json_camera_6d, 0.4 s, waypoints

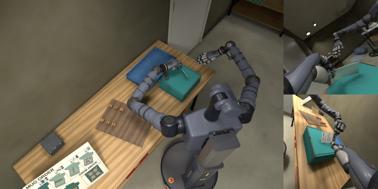R 535 -245 1645, -11 55 83, -99 -1 -13, 28, tips 55 104 75, 26 141 101, 5 153 102, -17 145 97, -40 122 86. L 302 -217 1607, 63 12 77, -62 68 40, 0, tips 15 -40 124, 24 -51 125, 6 -50 125, -10 -43 56, -22 -42 51. Base. Camera 1451, -6 -54 -84
{"right": {"position": [0.535, -0.245, 1.645], "rotation": [0.060, 0.835, -0.546, -0.992, -0.013, -0.129], "gripper": 0.028, "thumb": [0.055, 0.104, 0.075], "index": [0.026, 0.141, 0.101], "middle": [0.005, 0.153, 0.102], "ring": [-0.017, 0.145, 0.097], "little": [-0.040, 0.122, 0.086]}, "left": {"position": [0.302, -0.217, 1.607], "rotation": [0.477, 0.723, -0.500, -0.617, 0.681, 0.395], "gripper": 0.000, "thumb": [0.015, -0.040, 0.124], "index": [0.024, -0.051, 0.125], "middle": [0.006, -0.050, 0.125], "ring": [-0.010, -0.043, 0.056], "little": [-0.022, -0.042, 0.051]}, "base": [0.000, 0.000, 0.000]}

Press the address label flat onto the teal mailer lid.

{"right": {"position": [0.511, -0.201, 1.652], "rotation": [0.059, 0.837, -0.545, -0.991, -0.018, -0.135], "gripper": 0.028, "thumb": [0.056, 0.104, 0.074], "index": [0.026, 0.143, 0.097], "middle": [0.005, 0.153, 0.102], "ring": [-0.017, 0.145, 0.098], "little": [-0.040, 0.122, 0.086]}, "left": {"position": [0.281, -0.185, 1.622], "rotation": [0.473, 0.727, -0.498, -0.618, 0.677, 0.401], "gripper": 0.000, "thumb": [0.016, -0.054, 0.119], "index": [0.022, -0.043, 0.122], "middle": [0.006, -0.043, 0.121], "ring": [-0.010, -0.043, 0.056], "little": [-0.021, -0.042, 0.052]}, "base": [0.000, 0.000, 0.000]}
